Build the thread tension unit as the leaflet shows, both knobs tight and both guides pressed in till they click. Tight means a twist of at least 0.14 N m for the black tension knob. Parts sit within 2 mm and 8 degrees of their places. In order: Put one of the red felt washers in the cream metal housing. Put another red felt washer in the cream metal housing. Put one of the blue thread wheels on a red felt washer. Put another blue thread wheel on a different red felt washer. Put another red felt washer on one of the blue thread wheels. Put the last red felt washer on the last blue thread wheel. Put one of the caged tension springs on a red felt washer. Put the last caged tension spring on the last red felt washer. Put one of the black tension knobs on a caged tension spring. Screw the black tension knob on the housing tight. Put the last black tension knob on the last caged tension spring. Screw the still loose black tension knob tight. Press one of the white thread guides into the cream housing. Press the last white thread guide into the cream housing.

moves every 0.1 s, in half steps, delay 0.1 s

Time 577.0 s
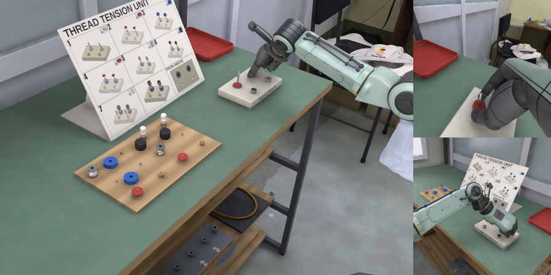C536 R547671573457588522546500589011t520534649i521575650m508553586r487549577e628632478

Rt500499500i500499500
Ri500501500
Rt500499500
Rt500499500i500502500
Ri500502500
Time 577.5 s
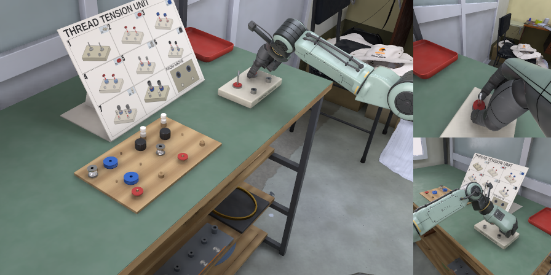C536 R547671573457588522546500589013t520532649i521576650m508553586r487549577e628632478

Rt500495500i499505500
Rt500493500i499509500m500500502r500500501
Rt500495500r500500502
Ri499505500
Rm500500502r500500502
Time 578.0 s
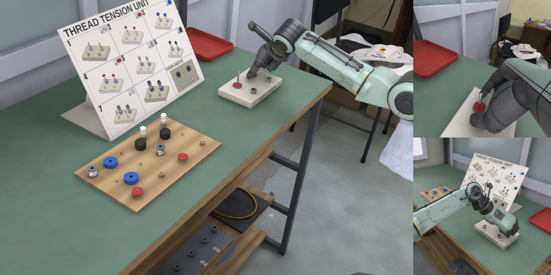C536 R547671573457588522546500589024t519526649i520585650m508553588r487549578e628632478

hold
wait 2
R500488498
R500470498
R495452495500498500500
R486434485500494500500
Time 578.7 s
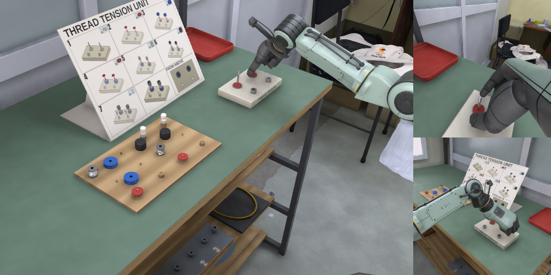C536 R547666573457588522545500589024t519526649i520586650m508553590r487549580e627632478

R473430469500492500500
R457440447500490500500
R443458431500486500500
R437476424500484500500
R435488421500484500500
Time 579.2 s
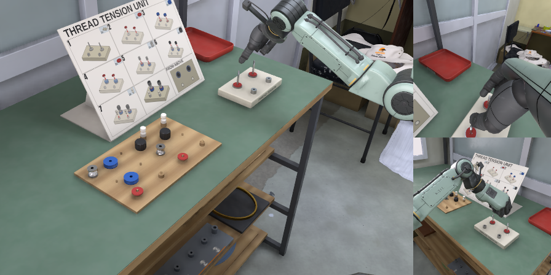C536 R536651559455588518537500593024t519526649i520586650m508553590r487549580e624631477

R435494421500482502500
R435498421500480502500
R435498421498480502500
R435498421498480502500
R435498423500480502500
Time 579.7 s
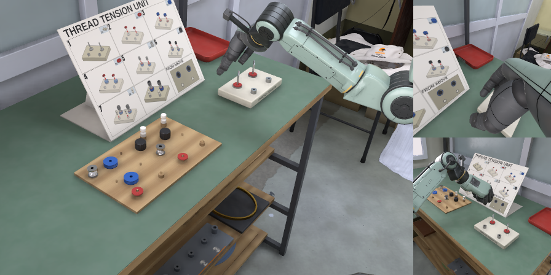C536 R518649537452587510520500598024t519526649i520586650m508553590r487549580e620631473

R435500423500480502500
R435500421500478502500
R435500421500478500500
R435502421498480500500
R435506423498480502500
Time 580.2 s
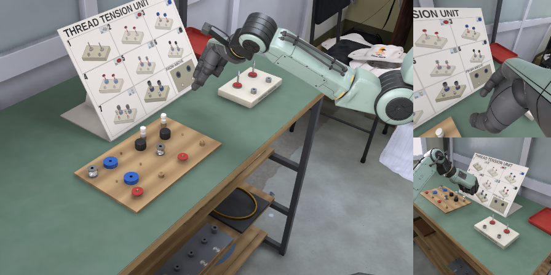C536 R500650515451587501501499600024t519526649i520586650m508553590r487549580e613629469

R435510423500478502500
R437516424500480502500
R437518424498482502500
R437522424498482502500
R436526426500482502500
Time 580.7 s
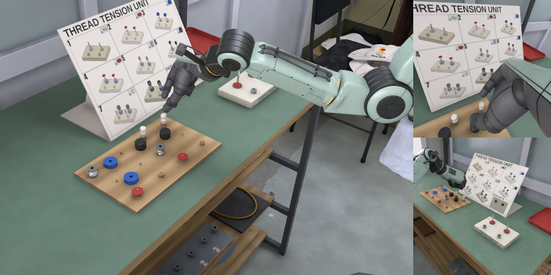C536 R482653492451587491483500598024t519526649i520586650m508553590r487549580e604625465

R438530426500484502500
R438530426500484502500
R442532429500486502500
R445534435500490502500
R455534447500492500500
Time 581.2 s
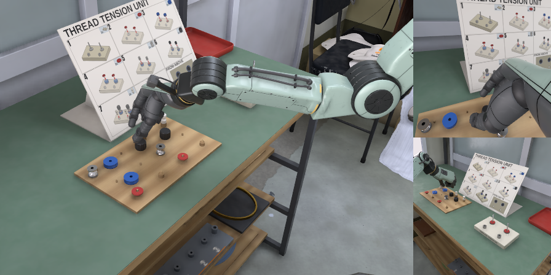C536 R465662471452586485469500595024t519526649i520586650m508553590r487549580e592619459

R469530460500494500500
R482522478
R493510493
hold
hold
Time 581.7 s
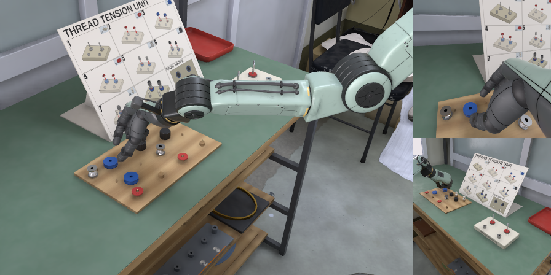C536 R458668463453586483466500594024t519526649i520586650m508553590r487549580e585613455

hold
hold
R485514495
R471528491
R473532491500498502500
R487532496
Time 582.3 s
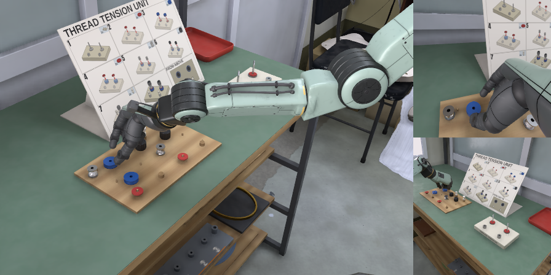C536 R455671463453586483466500594024t519526649i520586650m508553590r487549580e581610455

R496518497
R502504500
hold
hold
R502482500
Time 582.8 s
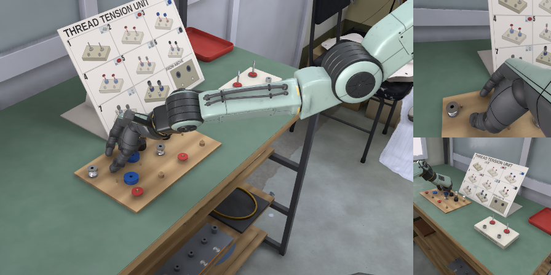C536 R454675462452586482465499594024t520526649i520586650m508553590r487549580e578607454

R509464504
R523462508
R530472512
R521486508
hold
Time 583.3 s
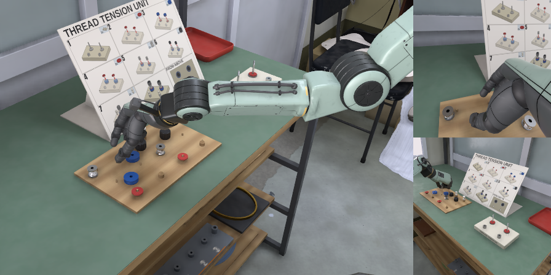C536 R458668463452586483465499594024t520526649i520586650m508553590r487549580e585613455

hold
hold
hold
R506500509500488500500
R511500518500476500500
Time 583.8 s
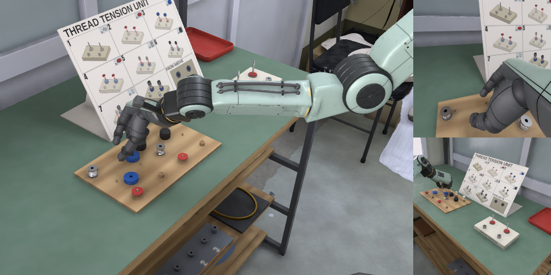C536 R459668464452586483465499594024t520526649i520586650m508553590r487549580e586614456

R509500520500470500500
R505498517500466500500
R504498513498464500500
R502500511498464500500
R502500511500464500500
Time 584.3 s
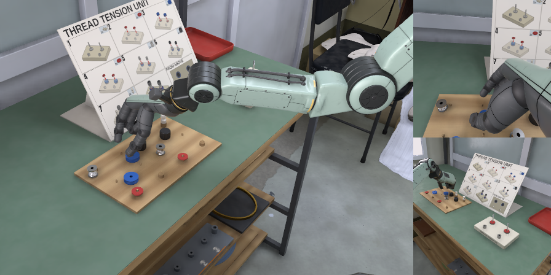C536 R461668467460586470440500580024t520526649i520586650m508553590r487549580e591618462

R502498511500464500500
R502498511500464500500
R502498511500464500500
R503500509498464500500
R503500509498464500500
